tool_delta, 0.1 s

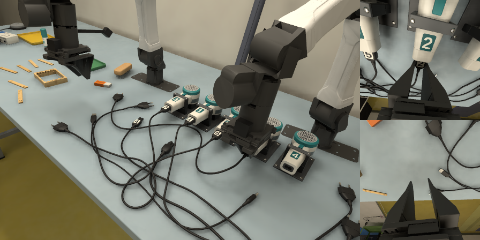R -270 313 690, -4 100 -7, 87 1 -49, 33. L 184 374 441, -7 99 -8, 77 0 -64, 19. Camera 1269, 3 55 83, 100 -6 0

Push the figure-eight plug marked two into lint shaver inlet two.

R496513504499500487491 L500500500500500500490
